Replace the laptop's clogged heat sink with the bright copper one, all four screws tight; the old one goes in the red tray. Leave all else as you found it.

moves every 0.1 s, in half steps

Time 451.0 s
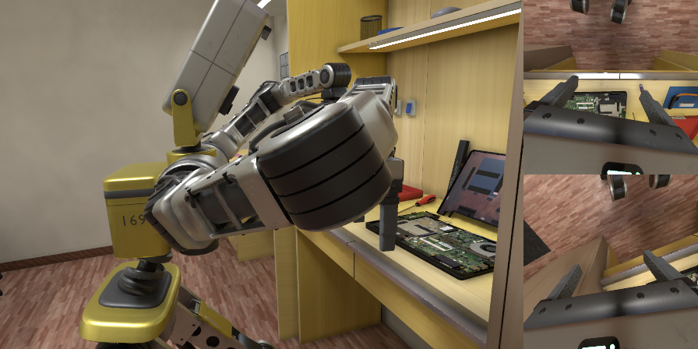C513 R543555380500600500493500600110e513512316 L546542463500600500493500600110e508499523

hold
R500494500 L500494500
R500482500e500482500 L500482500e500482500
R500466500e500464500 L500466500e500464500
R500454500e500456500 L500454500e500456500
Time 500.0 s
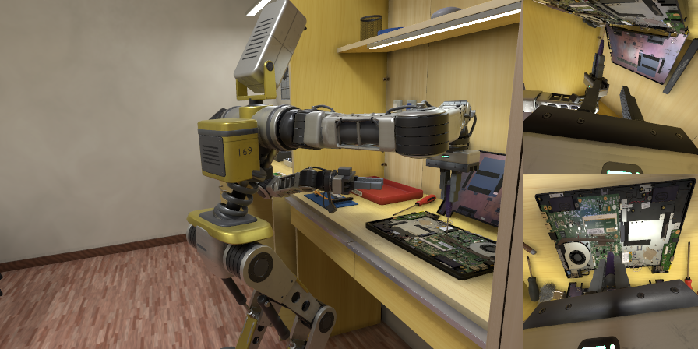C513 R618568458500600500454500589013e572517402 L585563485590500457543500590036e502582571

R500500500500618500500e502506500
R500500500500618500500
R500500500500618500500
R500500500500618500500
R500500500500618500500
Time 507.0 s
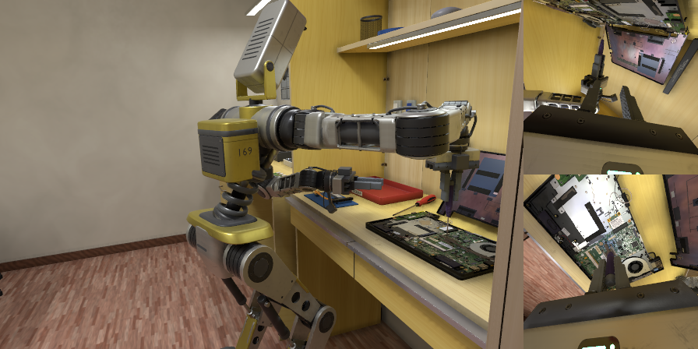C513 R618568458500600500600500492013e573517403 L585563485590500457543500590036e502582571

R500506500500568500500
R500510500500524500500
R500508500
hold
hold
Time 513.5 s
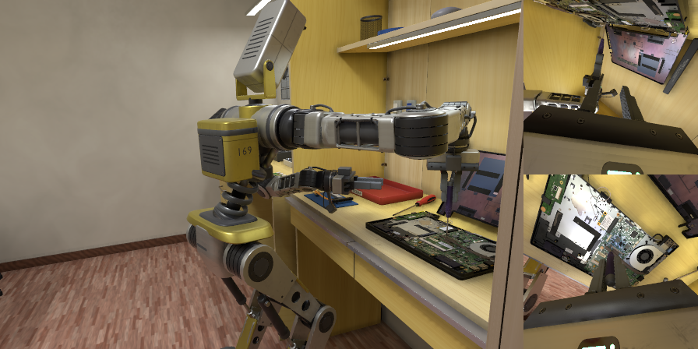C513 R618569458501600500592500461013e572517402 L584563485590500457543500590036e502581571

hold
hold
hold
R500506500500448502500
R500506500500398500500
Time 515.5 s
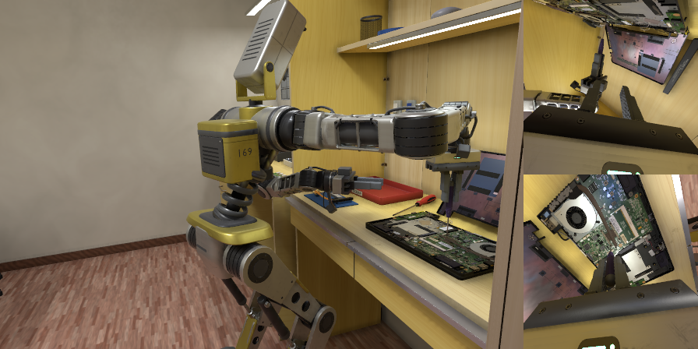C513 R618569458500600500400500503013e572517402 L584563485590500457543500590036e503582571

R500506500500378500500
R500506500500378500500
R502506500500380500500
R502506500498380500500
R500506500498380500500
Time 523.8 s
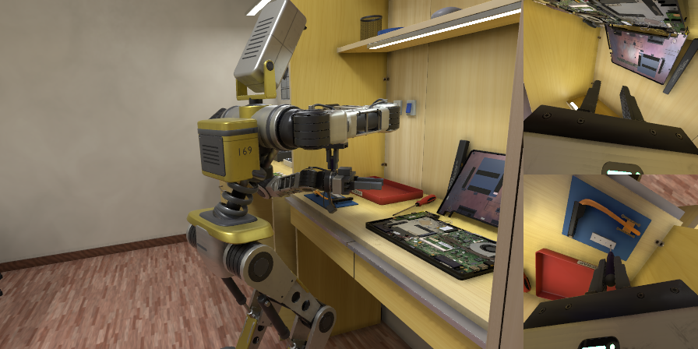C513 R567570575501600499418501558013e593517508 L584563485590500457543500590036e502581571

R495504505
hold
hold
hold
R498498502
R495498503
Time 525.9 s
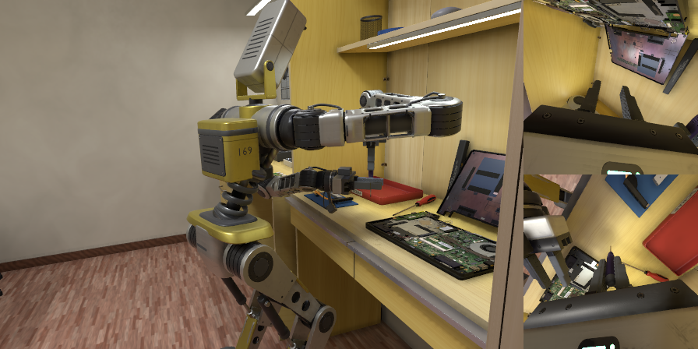C513 R588559516500600501538499592013e604514446 L585563485590500457543500590036e502581571

R544502383498560502500
R544500385498560502500
R544500385498560500500
R544500385500560500500
R544500385500560500500
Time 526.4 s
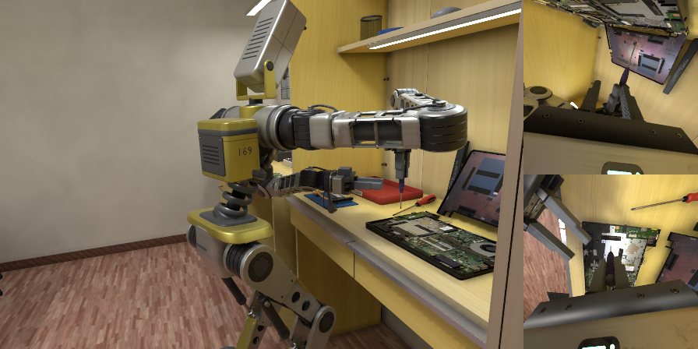C513 R600559484500600500583500556013e586517414 L585563485590500457543500590036e502581571

R546500385498560500500
R544500385498560500500
R542504391498560500500e432512454 Le500500502
R538510400498560500500
R531526425498560500500
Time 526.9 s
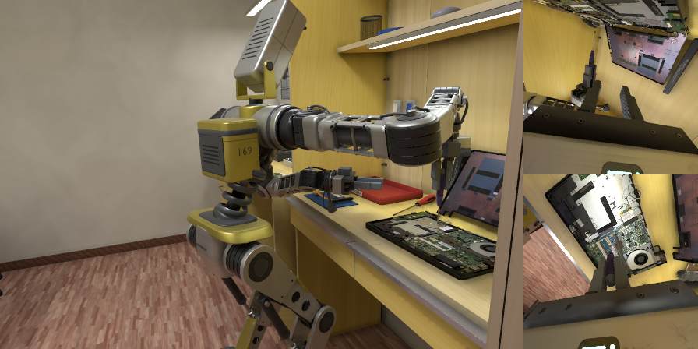C513 R612560453499600500600501501013e566520399 L584563485590500457543500590036e502581571

R519540449500558500500
R513536470500558498500
R508526483498556498500
R504514493498534500500
hold
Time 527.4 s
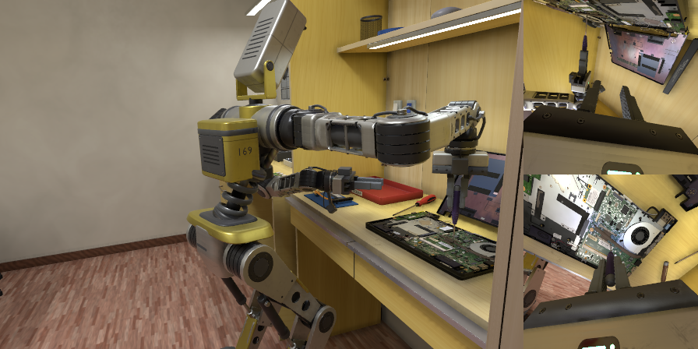C513 R615568445500600500589500455013e562519397 L585563485590500457543500590036e502581571

hold
R500498500500500500500
hold
R500500500
R500500502500506500500
R500502502500512500500
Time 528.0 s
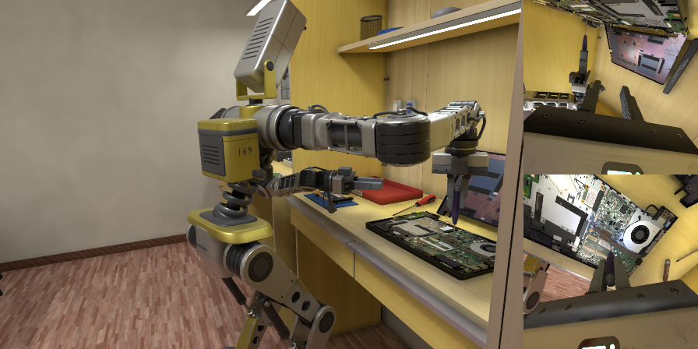C513 R615568445500600500587500450013e562519397 L585563485590500457543500590036e502581571

R500508502e500506502
R500512500e496508501
R500508500
hold
hold
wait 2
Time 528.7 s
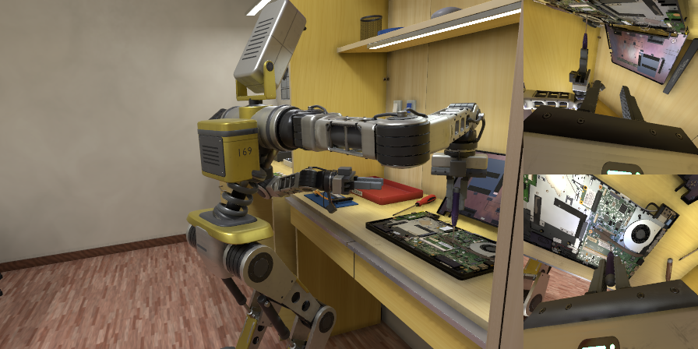C513 R615569445500600500586500448013e562520397 L584563485590500457543500590036e502581571

hold
R500506498502450500500
R500506498502400500500
R500506500500384500500
R500506500500382500500e500504500 Le500498500
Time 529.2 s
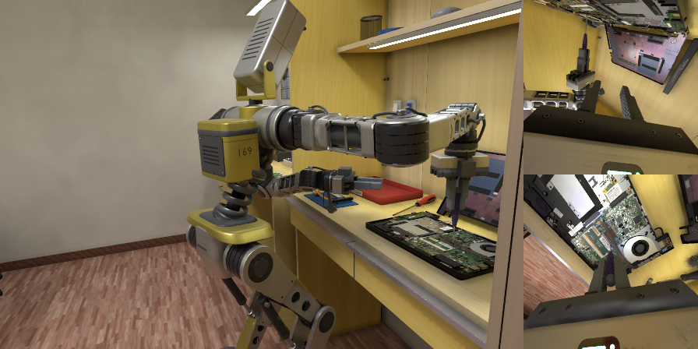C513 R615569445500600500600500504013e561519397 L584563485590500457543500590036e502582571

R502506500500380500500
R502506498500380500500
R502506500500380500500
R500506500500380500500e496504501
R500506498500380500500
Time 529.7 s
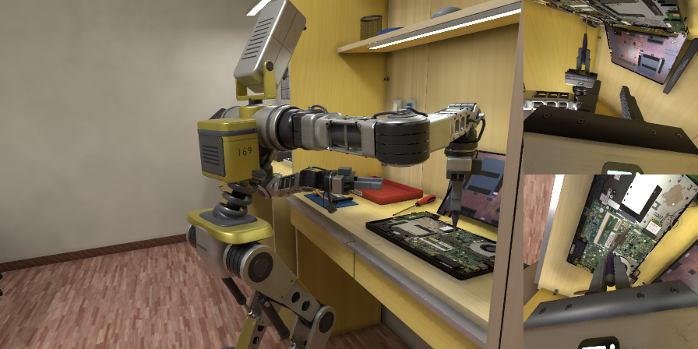C513 R615569445500600499540501592013e562519397 L584563485590500457543500590036e502581571

R502506498502380500500
R502506498500380500500
R502506500500380500500e500504500 Le500498500
R502506500500380500500
R502506500500380500500
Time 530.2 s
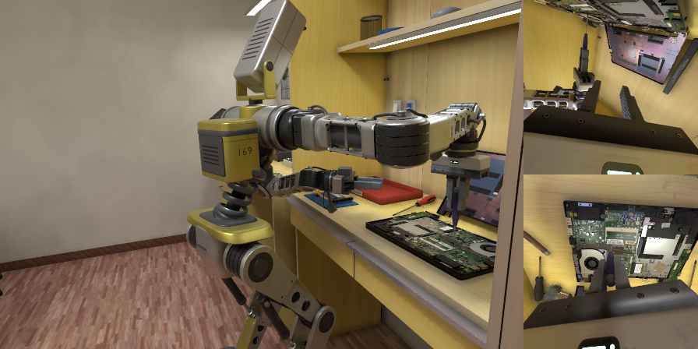C513 R615569445500600500434500575013e562520397 L584563485590500457543500590036e503581571

R502506500500380500500
R502506500500380500500e498504500
R500506500500382500500 Le494502499
R500506500500382500500e496504501
R500506500500380500500
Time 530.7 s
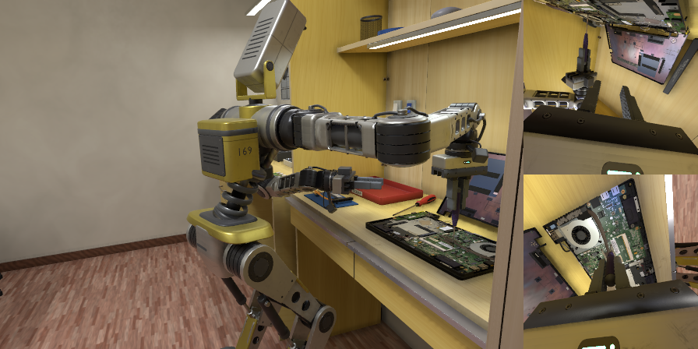C513 R615569445500600500404500474013e562520397 L584563485590500457543500590036e502581570

R500506500500380500500
R500506500502380500500
R500506500502380500500e496504501
R500506500500380500500
R500506500500380500500
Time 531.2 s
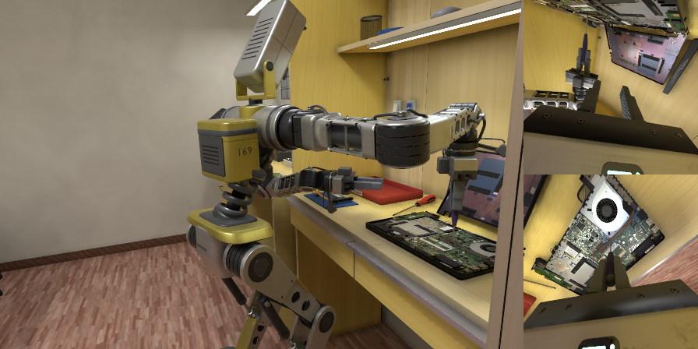C513 R615569445500600500482500402013e562520397 L584563485590500457543500590036e502582570

R500506500500380500500
R500506500500390500500e496504501
R500506500500430500500
hold
R502500498
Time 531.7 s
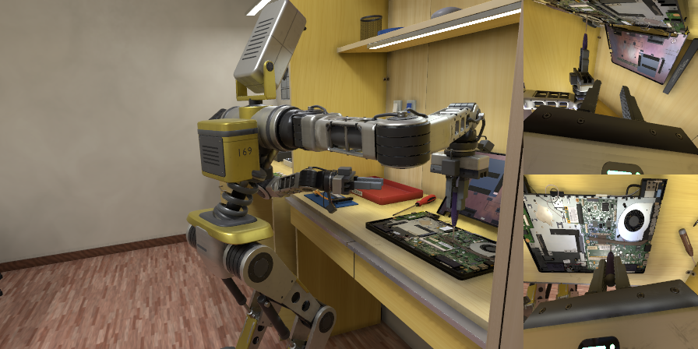C513 R615569445500600499554500416013e562520397 L584563485590500457543500590036e502582570

R502496498502506500500
R500496500500548500500
R498496500500594500500
R500498500500614500500e498502500
R500500500500618500500
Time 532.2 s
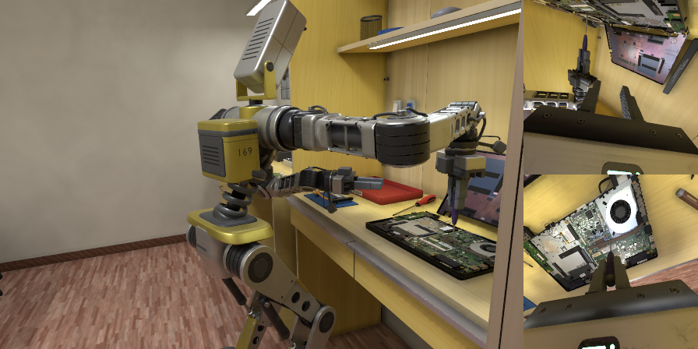C513 R615569445500600500499500400013e562520397 L584563485590500457543500590036e502582570

R500500500500618500500
R500500500500618500500e500502500 Le500498500
R500500500500618500500
R500500500500618500500
R498500500500618500500
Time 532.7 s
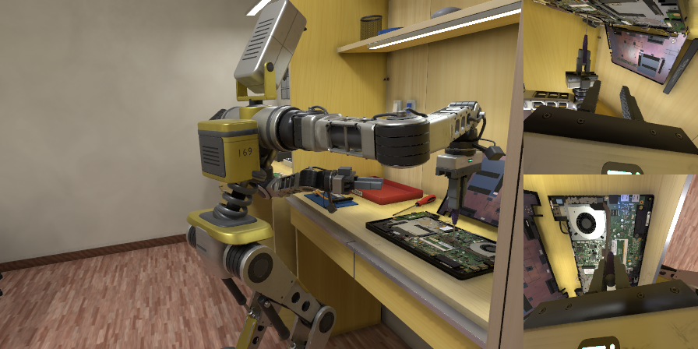C513 R615569445500600500409500458013e561519397 L585563485590500457543500590036e502582571

R500500500500618500500e500504500 Le500498500
R500500500500618500500
R500500500500618500500
R500500500500618500500
R500500500500618500500e502504500 Le500498500
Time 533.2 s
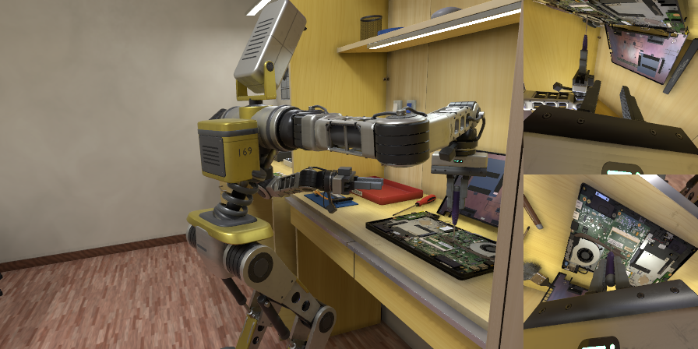C513 R615569445500600500423500563013e561519397 L585563485590500457543500590036e502582571

R500500500500618500500
R500500500500618500500
R500500500500618500500
R500500502502618500500e500502500
R500500502502618500500
